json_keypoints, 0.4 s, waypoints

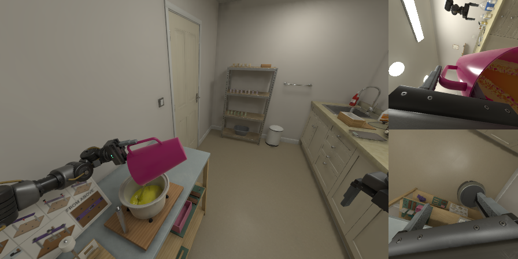R 431 -380 387, 0 0 -100, -92 -39 0, 110. L 604 364 400, 22 -95 22, 10 -20 -97, 56. Base. Head 11 27. Camera 140 18 756, 87 17 -45, 19 -98 0
{"right": {"points": [430.6, -379.9, 507.0, 490.6, -354.4, 387.1, 370.7, -404.7, 386.9]}, "left": {"points": [576.9, 477.9, 374.1, 607.5, 356.4, 363.3, 600.2, 371.5, 437.0]}, "base": [0.0, 0.0, 0.000], "head": [0.193, 0.471]}

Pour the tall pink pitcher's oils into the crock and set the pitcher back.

{"right": {"points": [430.6, -380.2, 507.0, 490.5, -354.8, 387.1, 370.6, -405.0, 387.0]}, "left": {"points": [562.1, 508.0, 347.4, 591.8, 388.4, 365.2, 579.7, 412.9, 425.7]}}
